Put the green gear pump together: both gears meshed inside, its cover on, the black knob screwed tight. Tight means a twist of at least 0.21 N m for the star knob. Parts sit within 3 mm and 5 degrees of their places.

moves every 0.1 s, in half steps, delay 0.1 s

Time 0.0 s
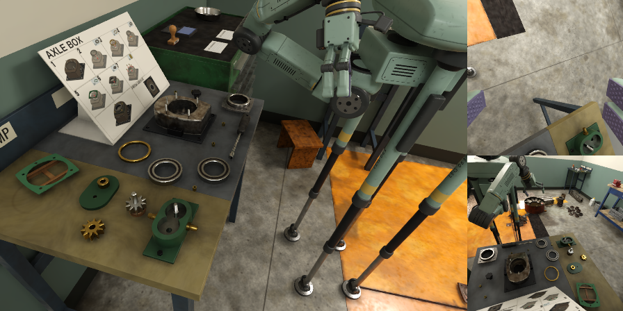C542 R557567375513584447445462426120e518571472

hold
B504501500
B515505500
B530509500
B544513500
B552516500
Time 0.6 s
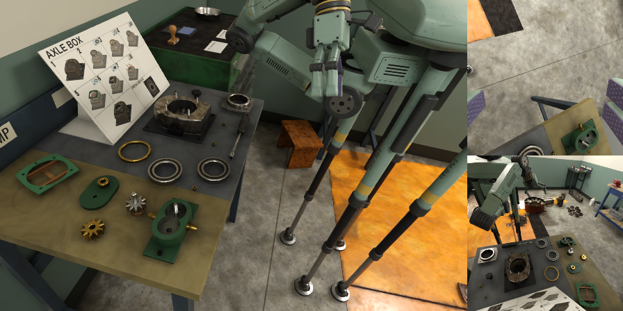C542 R546567373513584447445462426120e506571469

B555517499
B552516499
B546514500
B536511500
B522507500
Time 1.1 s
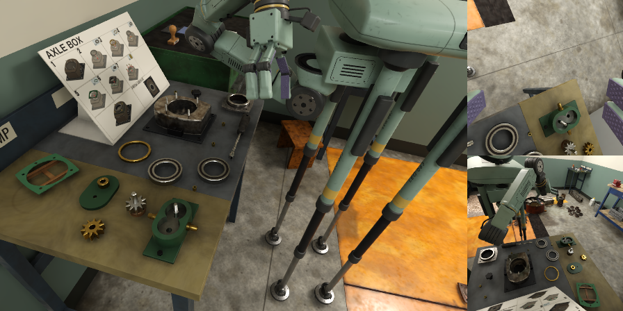C542 R518568367513584447445462426120e479571464

B509503500
hold
hold
hold
hold
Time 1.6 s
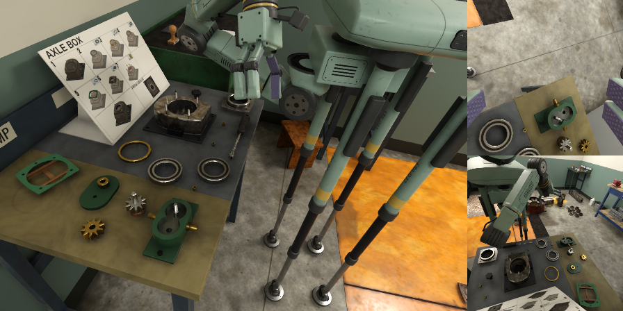C542 R516567367513584447445462426120e476571463

hold
R496500499502500501460
R467500490510502506460
R433502477518506514460
R408502471528512530460
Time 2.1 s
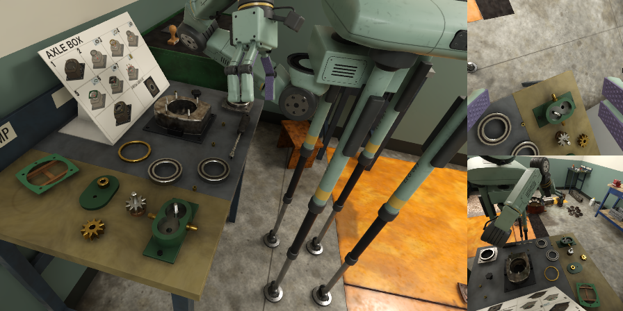C542 R509568364508588453445464424106e477568461

R395502468536518545460
R387498466527526543465
R379498462512534532500
R377500462500536516500
R377498460491538506500e486508466
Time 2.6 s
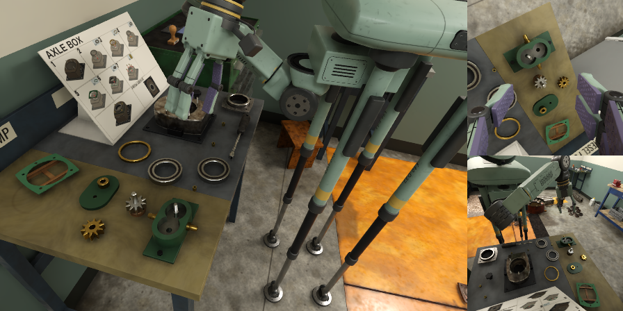C542 R478568355474593474437463432062e482551451

R375500459486538501500e472530460
R378510458485536499500e478524462
R383526459487534499500e484520467
R388546462489530498500e480528470
R401574467490524500500
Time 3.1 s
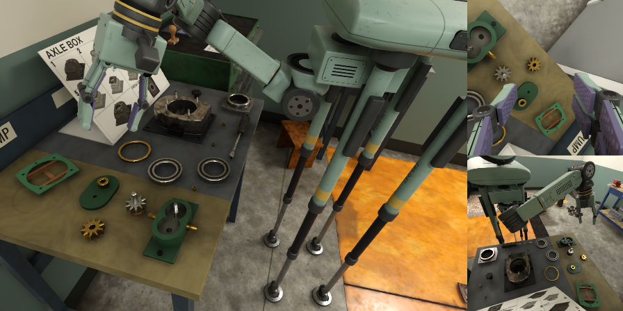C542 R446573344467591474418459460062e476558440

R419596472492518500500
R439610480494512499500
R455620484499510496500
R471624491509516479500
R482620494519522460500
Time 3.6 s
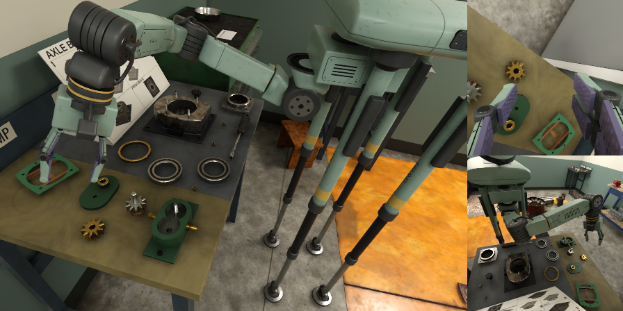C542 R431599339467592477413461471062e471569439

R491616498525528453500
R498606500528528454500
R500586500520518470500
R502566500509508487500
R500536502
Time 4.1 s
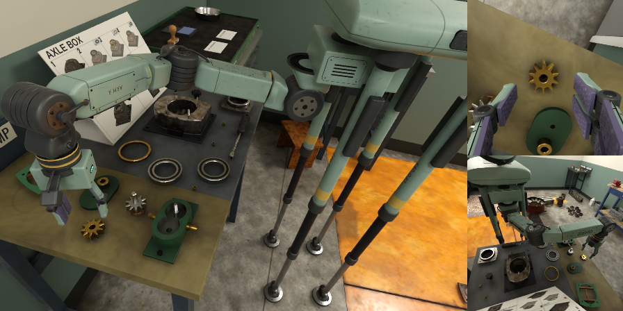C542 R429628339500600500401500487062e468582419

R500510500
hold
hold
R500518502
R501538504500498500500
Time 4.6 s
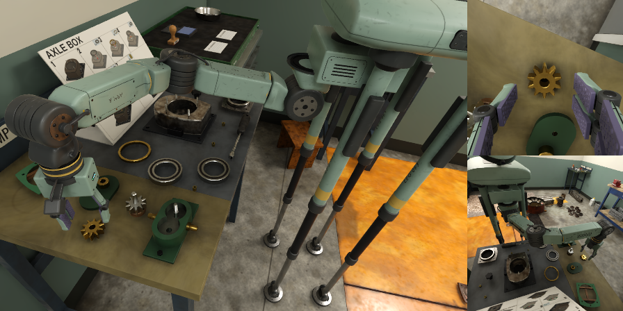C542 R429631339500600500401500487062e467583420

R500542502
R500530500
R500516500
hold
hold
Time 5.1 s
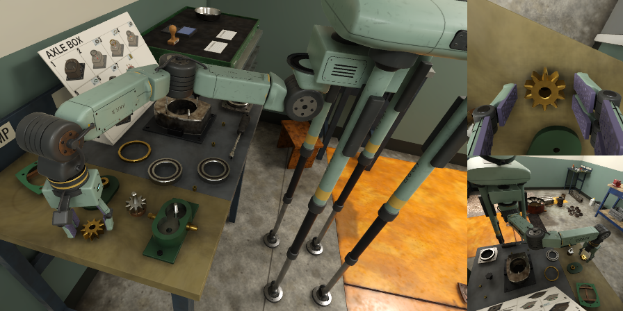C542 R429638339500600500401500486062e467587421

hold
R500500500500500500472
hold
hold
hold
hold
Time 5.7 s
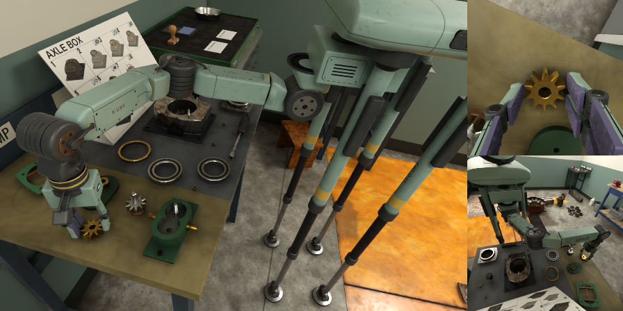C542 R429638339500600500401500486046e467587421

hold
hold
hold
R500480500
R502446500499500502500
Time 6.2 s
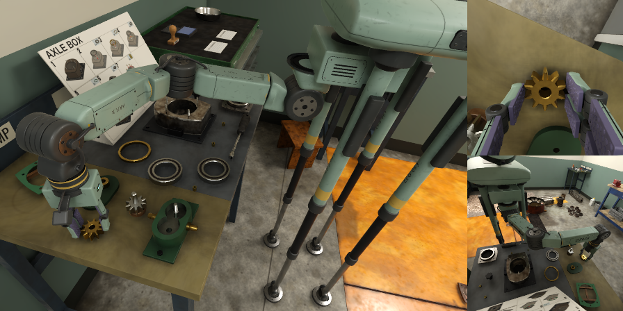C542 R429637339500600500401500486045e467586421

R510414500493490512500
R526400504484474527500
R552406510478462536500
R580426517480458536500
R604454520494460518500
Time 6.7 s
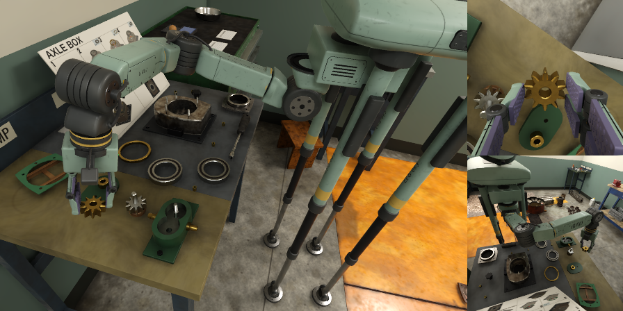C542 R438615341480597485409476467045e468576433

R617480525512468491500
R622498526526472473500
R619508524533472467500
R600518521528476472500
R563534513515488484500
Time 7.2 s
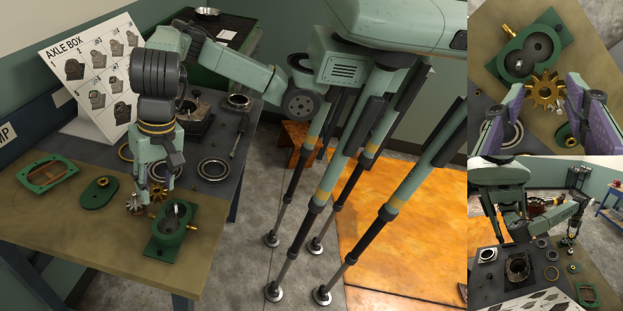C542 R471613348496600498422496438045e470571438

R531536507506496492500
hold
hold
hold
R500500500
R500506500
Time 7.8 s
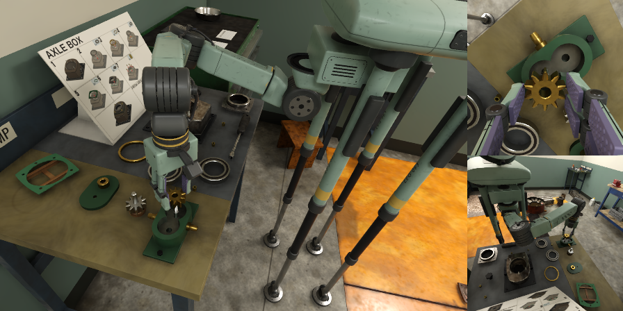C542 R475618349500600500423500436045e469573437

R500514500
R500522500
R500526500
R500526500
R500524500
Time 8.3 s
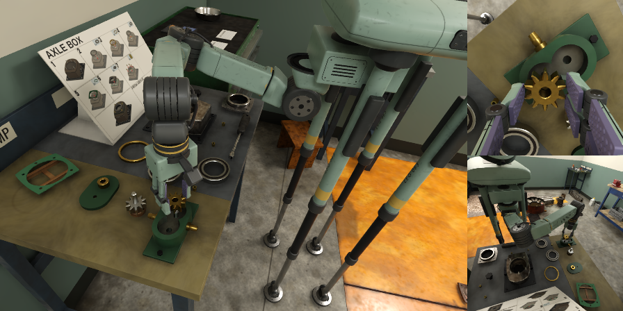C542 R475622348500600500423500436045e469575437

R500520500
R500516500
R500516500
R500516500
R500514500
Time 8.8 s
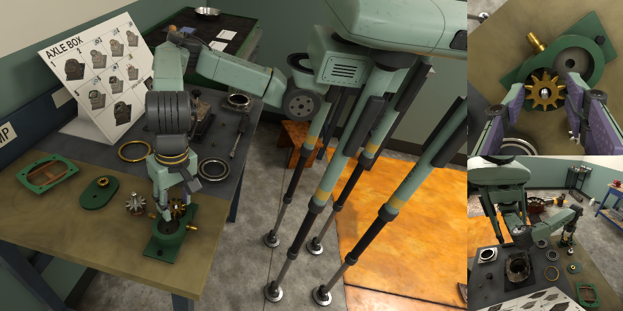C542 R475629349500600500423500436045e468578438

hold
hold
hold
hold
R500500500500500500510
R500500500500500500508
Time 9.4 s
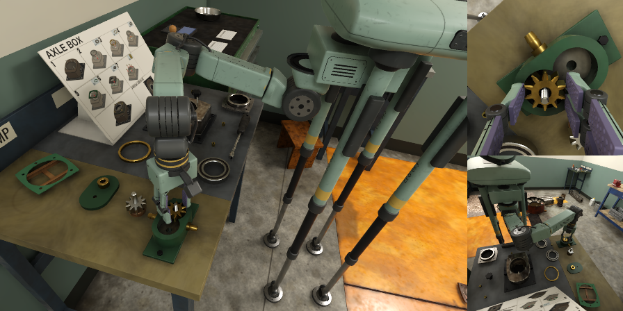C542 R475630349500600500423500436046e468579438

hold
hold
hold
hold
R500466500500500500480
R498434500499506502500
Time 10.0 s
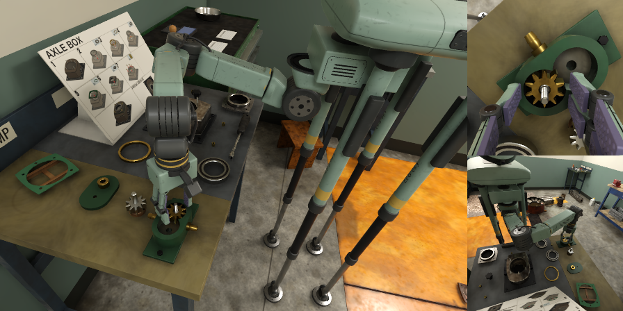C542 R474627349500600500423500436050e468578438

R490424502493528506500
R479432507486554510500
R469452510480568511500
R465472509476574510500
R461486510471574507500
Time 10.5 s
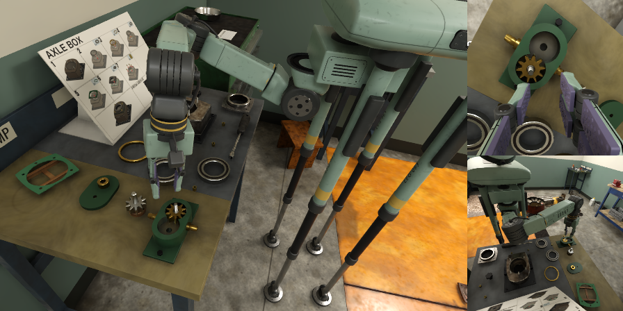C542 R469612350490599490404488474034e472569444

R456492513468574506500e514500556
R456496513467574502500e513504552
R460498512467574498500e512506549
R454502513468572494500e511510545
R450510516469566493500e510514541
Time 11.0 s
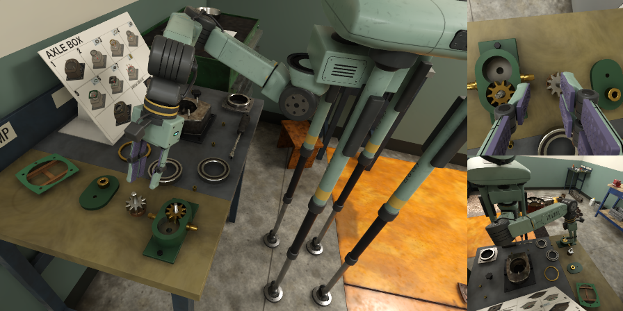C542 R457611354475593472415492552034e476568460

R460524512480542495500
R475536508491516496500
R487528505498504499500
hold
hold
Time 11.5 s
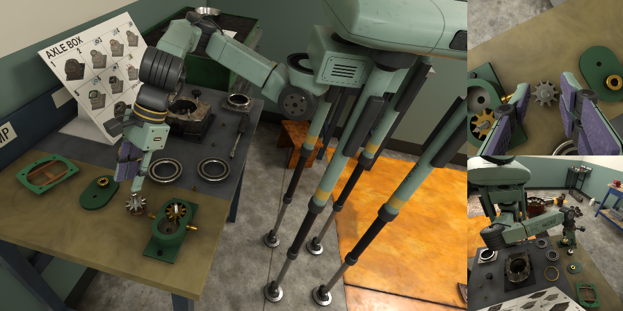C542 R450617356472591469427500568034e476572464

hold
R500532500
R500562500
R500558498
R500538500
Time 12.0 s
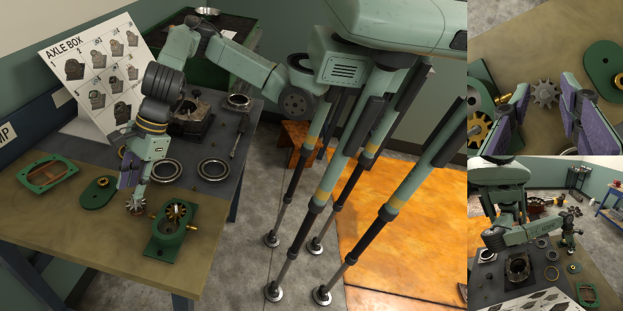C542 R450626356472591469427500568034e475576465

R502526500
R500518500
R500510500
hold
R500500500
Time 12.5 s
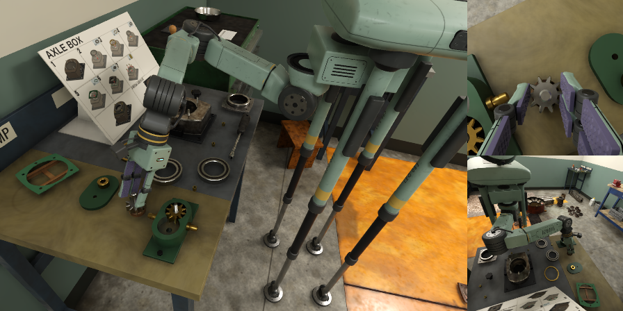C542 R450631356471591469427500568034e475578465

hold
R500500500500500500466
hold
hold
hold
hold
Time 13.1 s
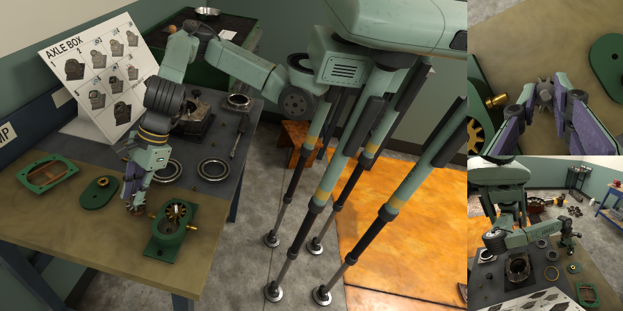C542 R450631356471591469427500568012e475578465

hold
hold
hold
R500494500
R502462500
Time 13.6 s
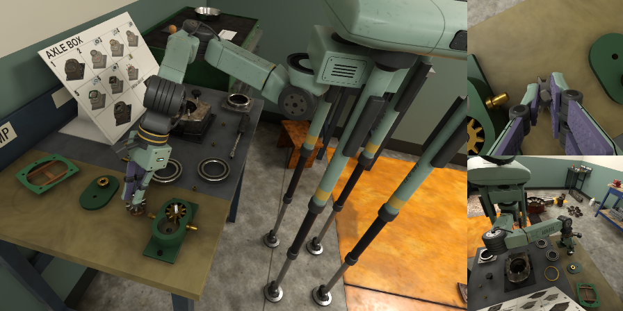C542 R450630356472591469427500568011e475578465

R507426494
R533412475500502500500
R563418454498500499500
R585452436500488500500
R592492432500478502500
